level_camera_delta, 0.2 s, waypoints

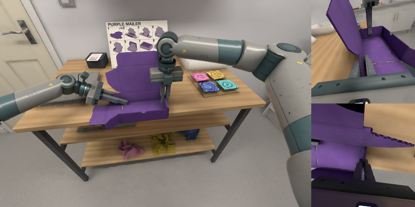R 43 417 476, 0 100 0, 99 0 13, 8. L -156 443 508, 88 45 12, 13 0 -99, 17. Base. Camera 462, 0 67 74, 100 0 0

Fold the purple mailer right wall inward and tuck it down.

R499501500500500501492 L449462494500500500500 B500500500
